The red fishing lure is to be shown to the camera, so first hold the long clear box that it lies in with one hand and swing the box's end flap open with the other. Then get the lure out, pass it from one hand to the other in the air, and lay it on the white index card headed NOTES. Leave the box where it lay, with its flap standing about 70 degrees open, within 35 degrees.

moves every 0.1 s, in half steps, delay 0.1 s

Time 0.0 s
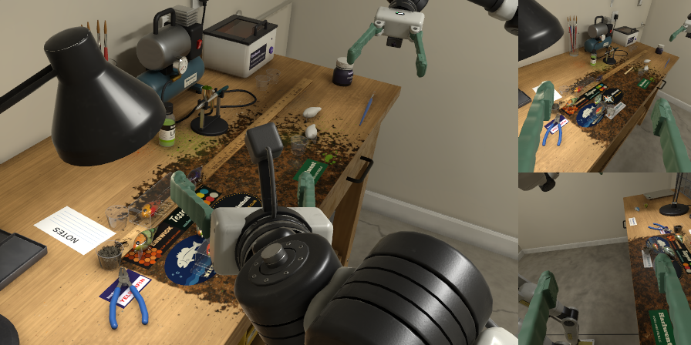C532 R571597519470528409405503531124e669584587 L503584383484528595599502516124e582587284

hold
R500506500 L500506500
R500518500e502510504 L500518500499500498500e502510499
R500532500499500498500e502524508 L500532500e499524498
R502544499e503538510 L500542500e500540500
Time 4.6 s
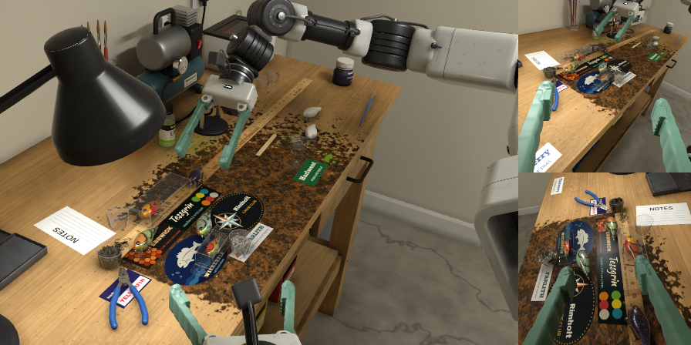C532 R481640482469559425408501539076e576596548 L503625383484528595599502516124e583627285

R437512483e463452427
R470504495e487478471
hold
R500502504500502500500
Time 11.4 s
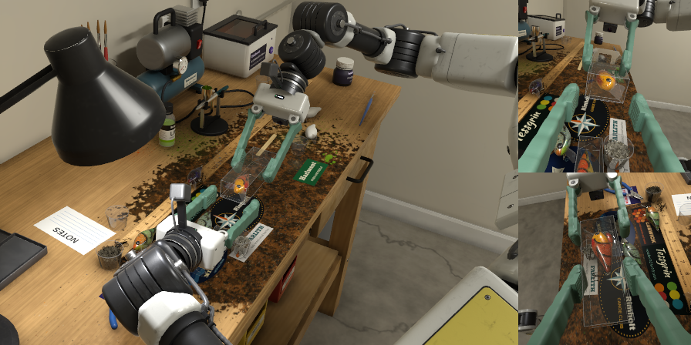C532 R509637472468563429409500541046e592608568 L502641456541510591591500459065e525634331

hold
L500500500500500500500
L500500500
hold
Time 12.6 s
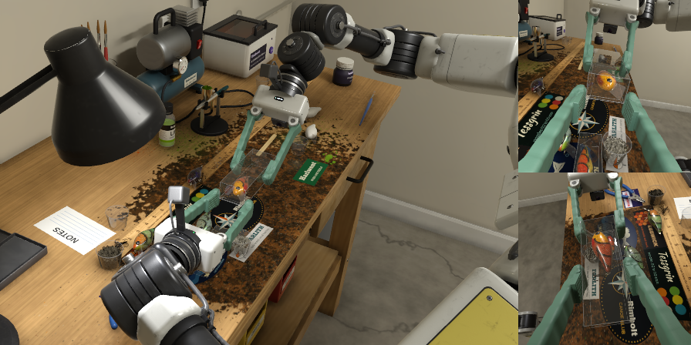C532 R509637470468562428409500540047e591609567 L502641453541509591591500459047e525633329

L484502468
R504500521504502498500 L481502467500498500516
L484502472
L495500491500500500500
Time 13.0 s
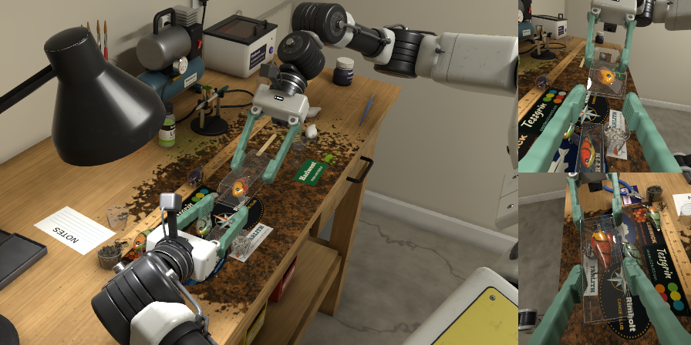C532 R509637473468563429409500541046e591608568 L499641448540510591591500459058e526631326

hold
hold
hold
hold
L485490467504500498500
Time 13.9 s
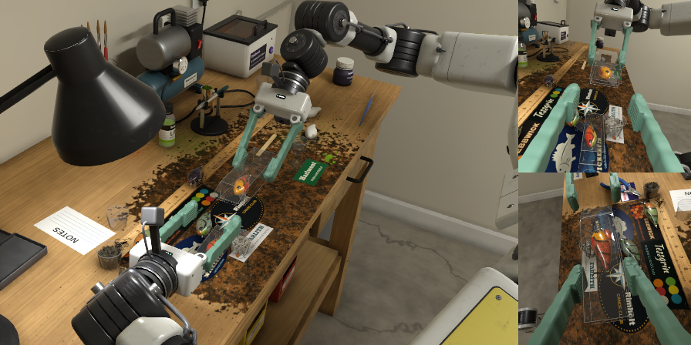C532 R512639477465566434412500547046e596608572 L495638439541505591591500459063e526628322

R536530576520524487500e528468533
R524530551523518484500e503446514
R512528528527512482500e477430494 L499500498
R503522510528506479500e453420470
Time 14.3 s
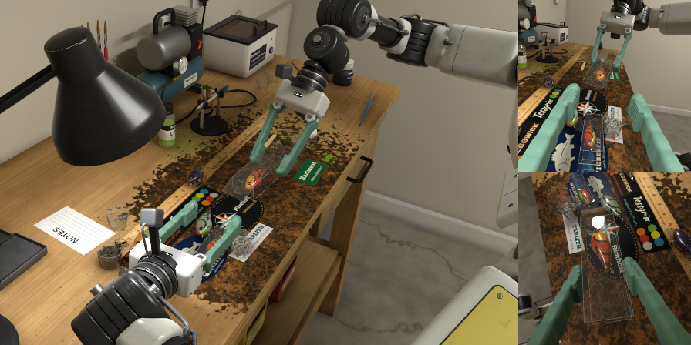C532 R518645491463579450420500560046e598598576 L495638440541505591591500459063e526628323

R496514497528502479500e441418451
R494502492526500480500e441412442
R493496490525500483500e448414439
R493488490523500484500e453414434
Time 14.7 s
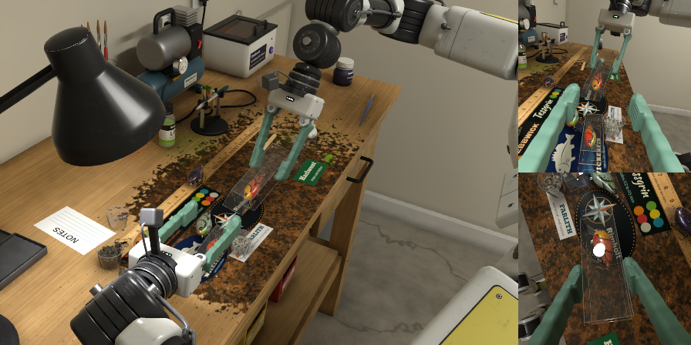C532 R517647490476592469421500561046e586581565 L495638440541505591591500459063e526628323

R494486492521500485500e459424433 L500500500
R497492495513500491500e476454458
hold
hold
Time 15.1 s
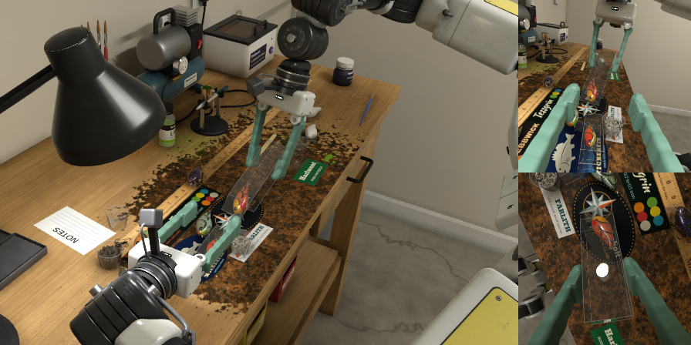C532 R516645489483596479421499561046e581570555 L495638439541505591591500459063e526628323

hold
hold
hold
R500498500
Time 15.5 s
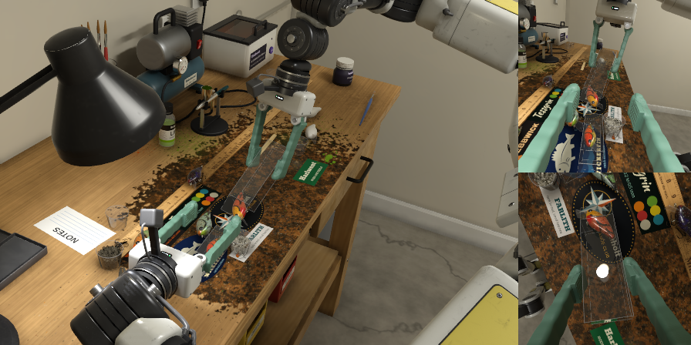C532 R516645489483596479421499561046e581570556 L495638440541505591591500459063e526628323

R502498499
hold
hold
hold
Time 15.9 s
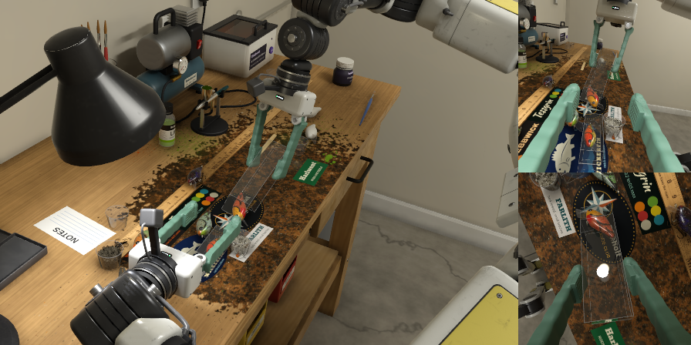C532 R517645489483596479421499561046e581570555 L495638440541505591591500459063e526628323

R511502517494500505500e525502536
R523504531487500509500e552504570 Le499506503
R532504540481500512500e565516588
R532504540481500512500
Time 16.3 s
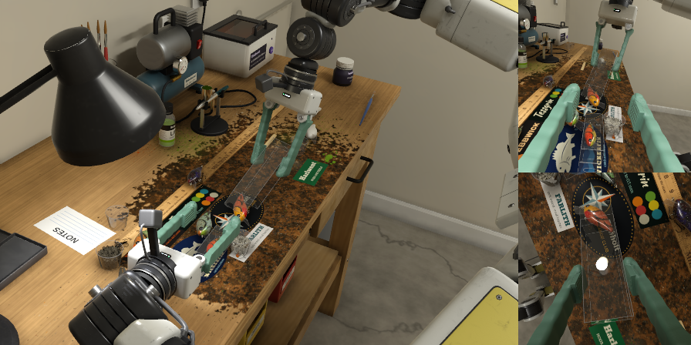C532 R521646494477593472421499561046e589572567 L495638440541505591591500459063e526629323

R527498536482500514500
R524492535482500514500
R520472530477498516500
R512456523473498518500
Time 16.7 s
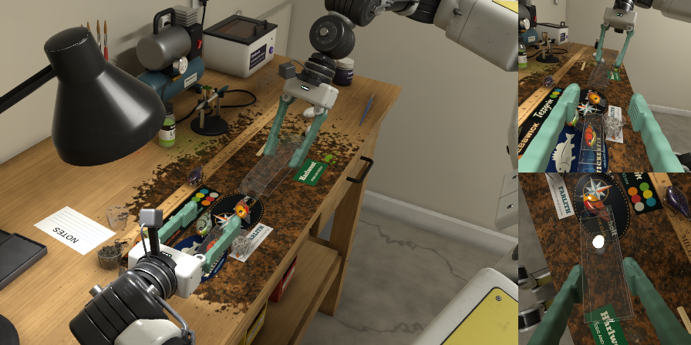C532 R526643501468585459421499561046e605579582 L495638440541505591591500459063e526629323

R480460506474500520500
R445476485478500518500 L503502501498500501514
R417494469479500515500 L515508508489494505500
R400502459480500514500 L530510519479488508500
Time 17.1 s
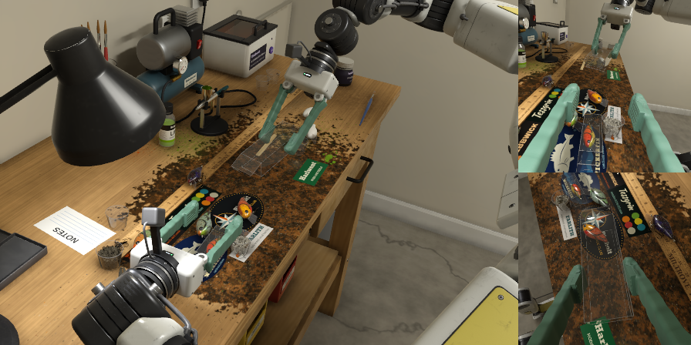C532 R516638499458572445421500561046e609586585 L496639441539509592592500461074e527629322

R399508455482498514500 L538508526473486509500
R399508455486498512500 L537508528473484509500
R399512455489496510500 L530510532474482506500
R399514455493492508500 L523510536476482506500
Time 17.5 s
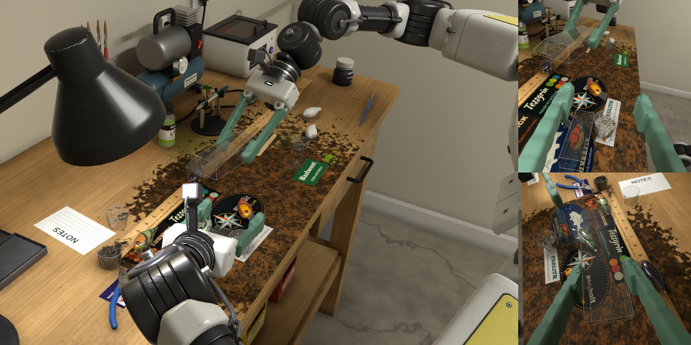C532 R495639490455562436419501558046e596593575 L504641447527529592596499472077e530629318

R407518455497488504500e422486423 L515506537478482505500
R415518456502486499500e421456410 L510506537479482504500
R422522461504486500500e426462403 L509506540479482504500
R429532467506486499500e429476392 L507506544477480503500
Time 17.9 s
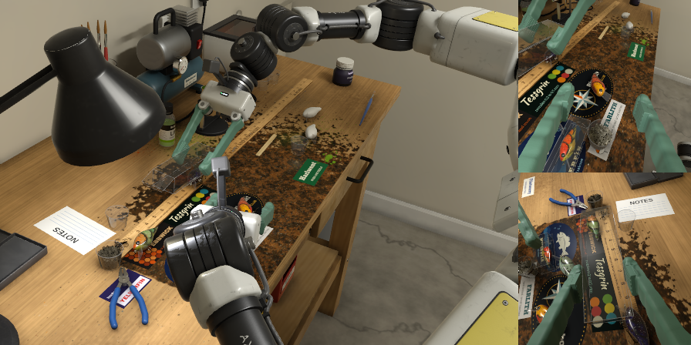C532 R477643481462562431413501549046e580587556 L507643455514544589599498485077e527629322

R450546476504490500500e449498414 L505506549477478503500
R474558489 L505508549477478503500
R494558496 L506506551477478503500
R500546500500500500500 L506504551476478501500
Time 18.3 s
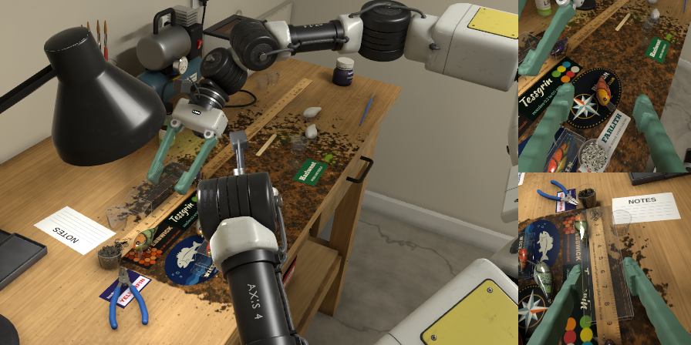C532 R470654477465563431411500545046e573590544 L507644465500558581600499501077e518627337

R501530502 L503502537481482503500e459470570
L501502515e480478531
hold
L501500497
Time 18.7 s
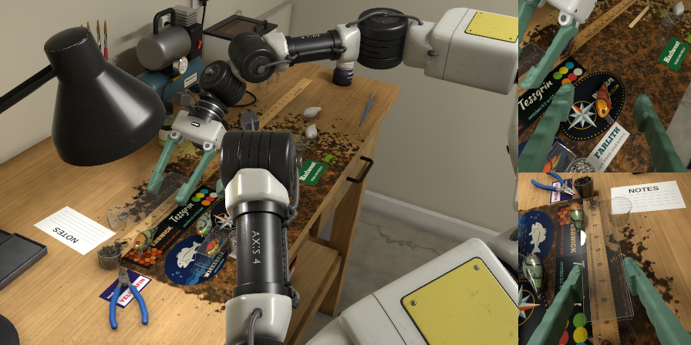C532 R470658478465563430411500545046e573592543 L508644470492565576600500510077e513623346

hold
hold
L500500500
R500502500
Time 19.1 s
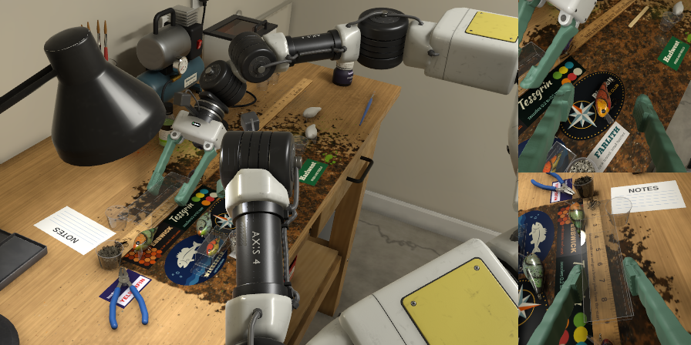C532 R470658478465563430411500545046e573592543 L508644470493565576600500509077e513623345

hold
hold
R500502500502500499525 L502528513500494500500
L506554524499490498500
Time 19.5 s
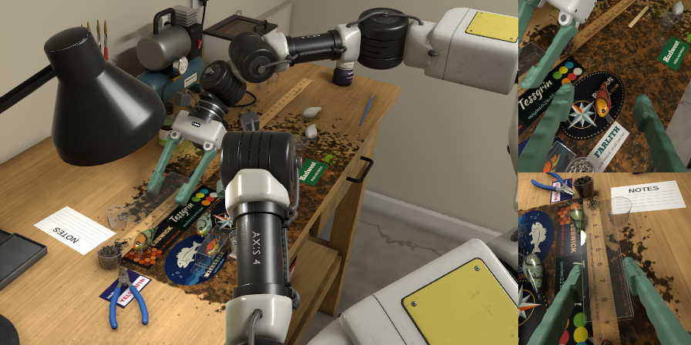C532 R470658478465563431411500545046e573592543 L508646471492565576599500511077e513625346

L506558524499492498500
R498496501 L501546515498494501500
R502472504 L500536509
R503448505 L500528504
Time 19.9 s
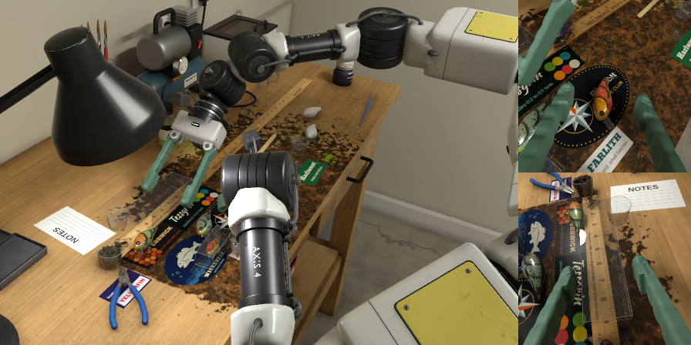C532 R470656478465563431411500545071e573591543 L509657475488566575599500515077e516631349

R505436509 L501518502
R506438508
R505438509 L498502501
R504442507
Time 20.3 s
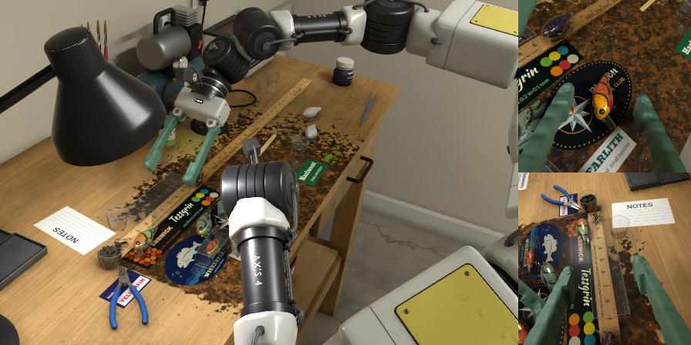C532 R471643480465564431411500545071e574583547 L509659475488565575599500515077e517633349

R502462504
hold
R500502500
L500500500500500500460
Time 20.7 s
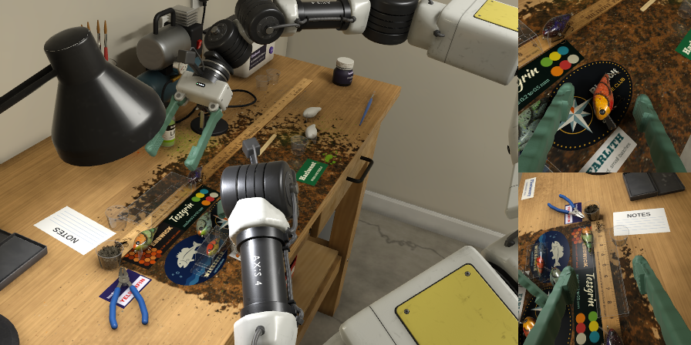C532 R471638480465564431411500545071e575580547 L509659475488565575599500515077e517633349

L500500500500500500460
L500500500500500500460
hold
L500500500500500500460
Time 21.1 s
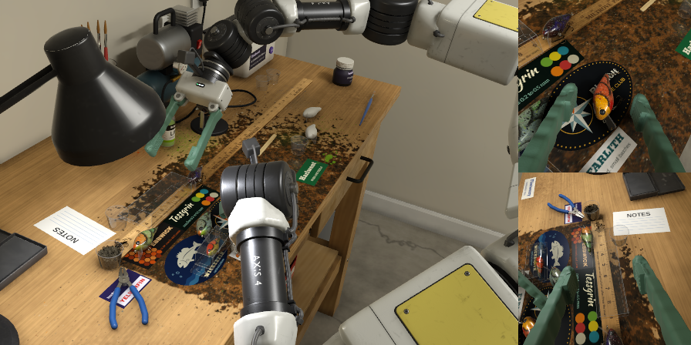C532 R471638480465563431411500545071e575580547 L509659475488565575599500515057e517633349

L500500500500500500460
hold
hold
hold
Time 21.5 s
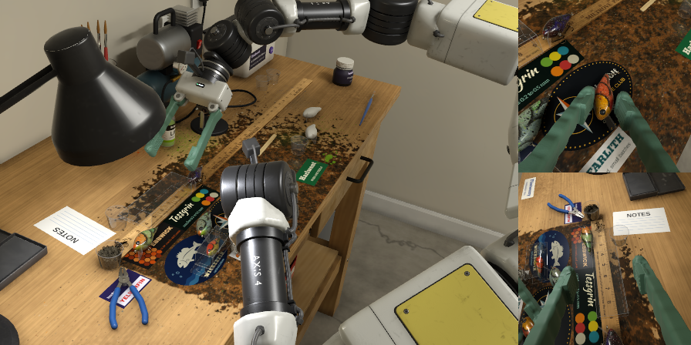C532 R471638480465563431411500545071e575580547 L509659475488565575599500515027e517633349

hold
hold
hold
R523492511489496505486 L501476497
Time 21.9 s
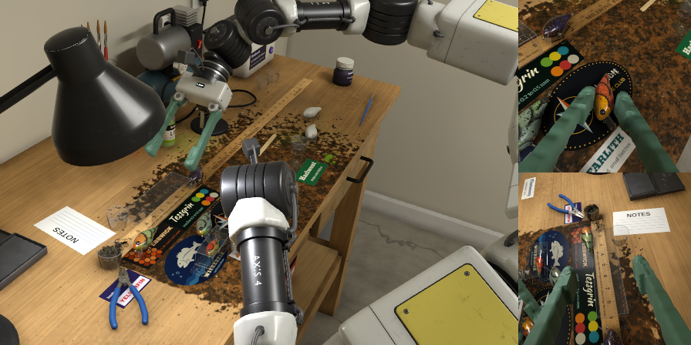C532 R471638480465563431411500545071e575580547 L509659475488565575599500515026e517633349

R548484518479492508500 L502452495
R565482525479488508500 L504436494504506500500
R570484518486484507500 L504436491507514501500
R573488510493482504500 L502444490513522498500
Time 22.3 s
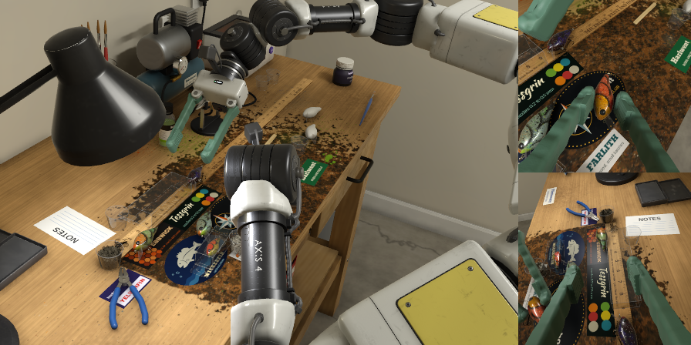C532 R483635485468553421407500538057e584586562 L509647474491563577599500511026e514627347

R577492506498480501500 L501456497517528498500
R581492506504478498500 L500464504521532501500
R584494506507476496500 L501468506521530501500
R586494506509476495500 L501480502513520500500
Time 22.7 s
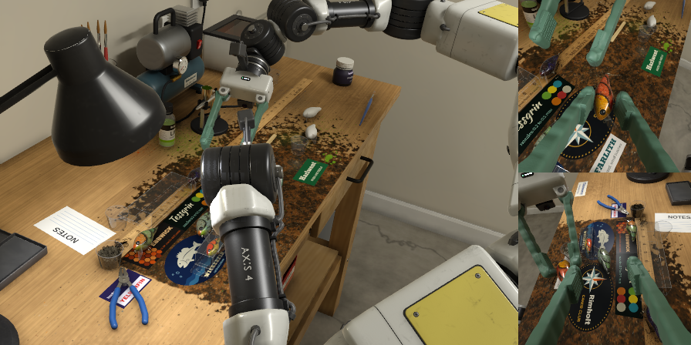C532 R500633486480554418403499524057e591583570 L509639474509553584599500490026e515627343

R581496504507478496500
R551496503505486497500
L501500502
hold
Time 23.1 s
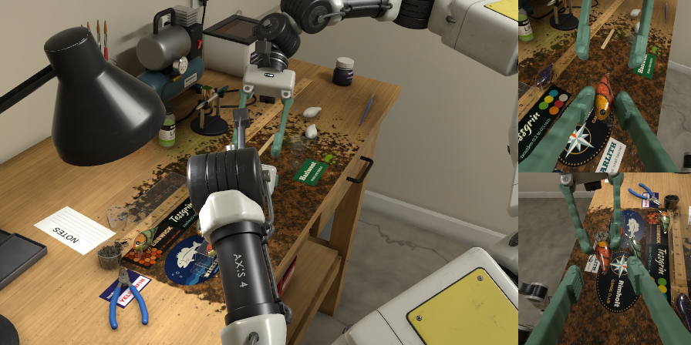C532 R511632487488557419401500514057e595579574 L509638474512551585599500486026e516627342

R499502498
hold
R499502498
R497508490
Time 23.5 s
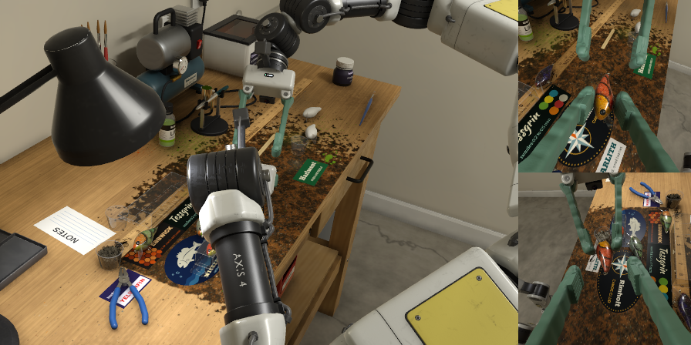C532 R511633486489558419401500514057e594579573 L509638474512551585599500486026e516627342

R496516479
R495520473
R497518472
R497516477 L500500500
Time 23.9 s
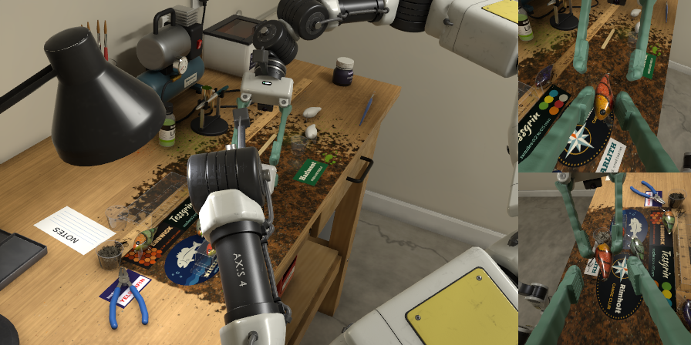C532 R510636481489558419401501514057e592581571 L509638474512551585599500486026e516627342

R497514481
R498508487
hold
hold
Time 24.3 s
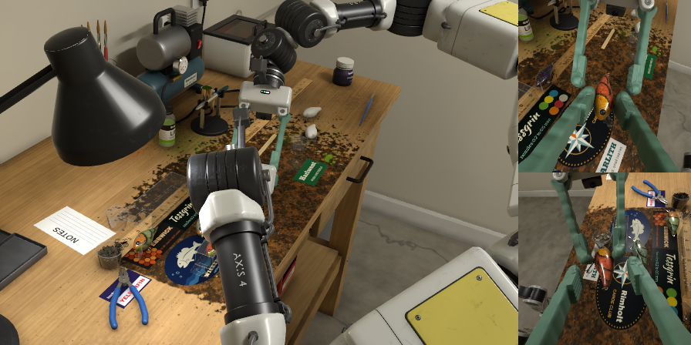C532 R510638479489558419401500514057e591583570 L509638474512551585599500486026e516627342

R500502500500500500460
R500502500500500500460
R500500500500500500460
R500500500500500500460
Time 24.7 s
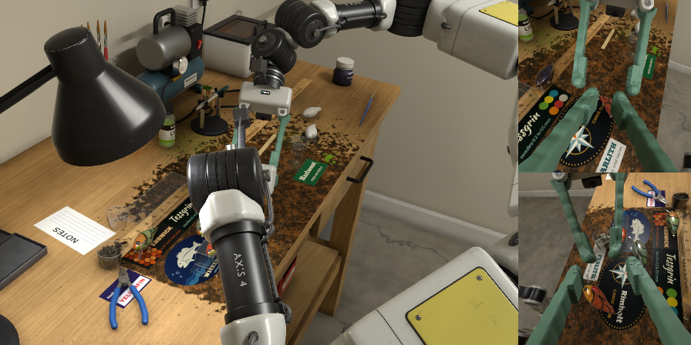C532 R510638478489558419401500514044e591583570 L509638474512551585599500486017e516627342

R500500500500500500465
hold
hold
hold
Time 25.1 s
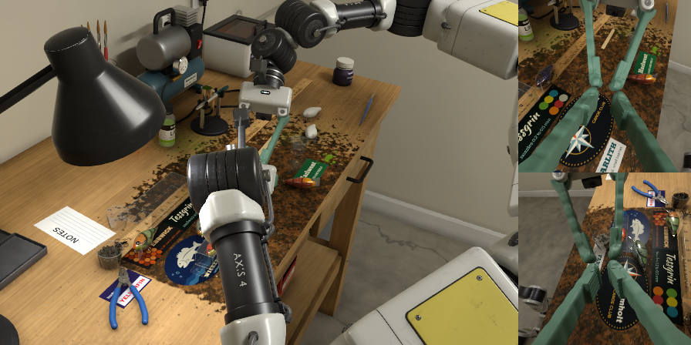C532 R510638479489558419401500514008e591583570 L509638474512551585599500486017e516627342

hold
hold
hold
hold
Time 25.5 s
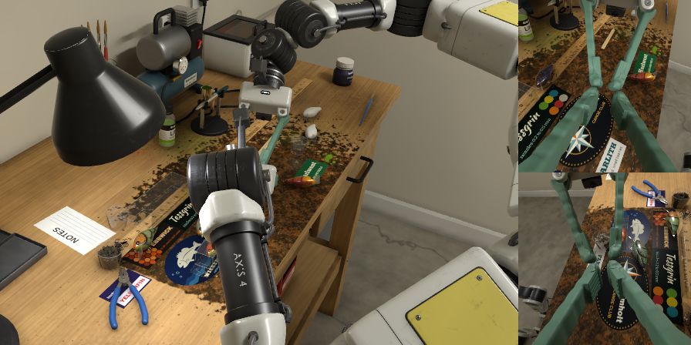C532 R510638478489558419401500514008e591583570 L509638474512551585599500486017e516627342

R498500539500500500540 L509502509492486497540
R494498580500500500540 L517506520483472493540
R493496600500500500540 L524506528480466492540
R494498598500500500539 L524504528480466492540e467460564
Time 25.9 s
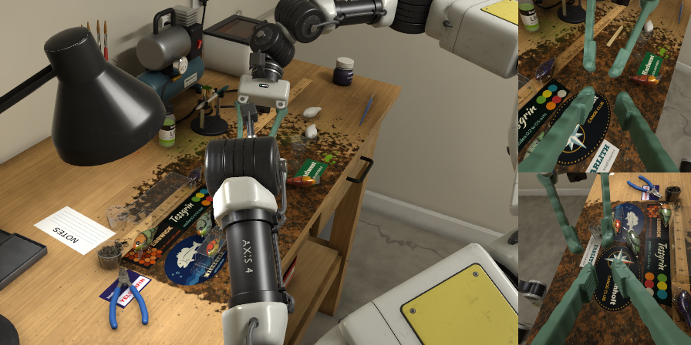C532 R509638494489557419401500514040e594580573 L513639478498560580600495506047e513625349

R493500596 L523504524480468492530e461432565
R493498596 L522506520478468493500e458408571
R493498596 L523506522478466493500e462398584
R494500589 L523504524479466490500e471390593
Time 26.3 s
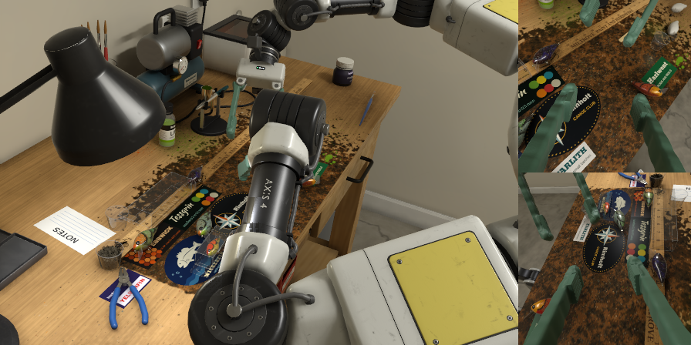C532 R507638512489557419401500514058e595577574 L517640482485570570596492527070e505609364

R497498555 L523504524481466489500e482386597
L522506520481466489500e494382598
R500500500 L522504520483466489500e507386597
L524504521482466487500e518390596
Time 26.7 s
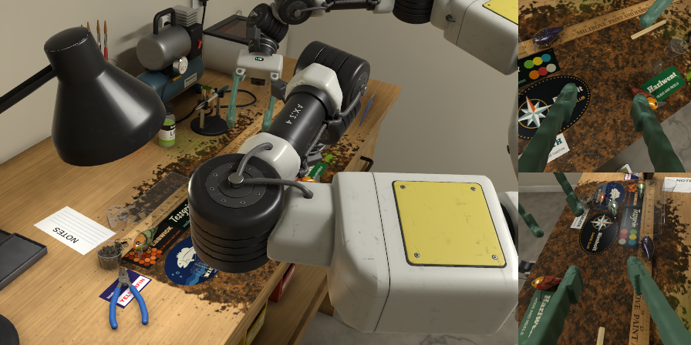C532 R507637519489557419401501514058e595575573 L522641487476579556586490551070e503585384

L525506523483466484500e526400590
L525504523485468483500e535408581
L525502523487468484500e540416574
L526504520487466484500e545424571
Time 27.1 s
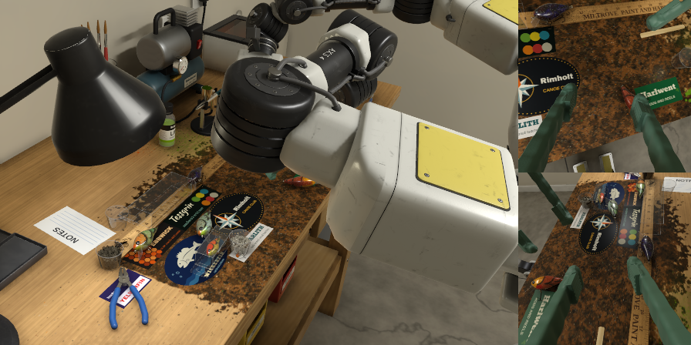C532 R507638519489558419401501514058e595575573 L527642492473587540569488571070e510565402

L527504522489466483500e546434564
L528504524488468481500e547440557
L526504525490468480500e545448549
L525504523490468480500e548456550
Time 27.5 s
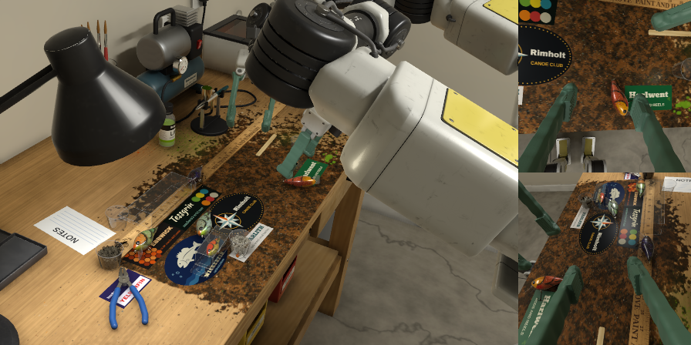C532 R507637519489558419401501514058e595575573 L533643497477594527548487587070e520552415

L527504522490468480500e543468545
L528502524493466481500e538482543
L526504525493466481500e532494540
L524504521491470482500
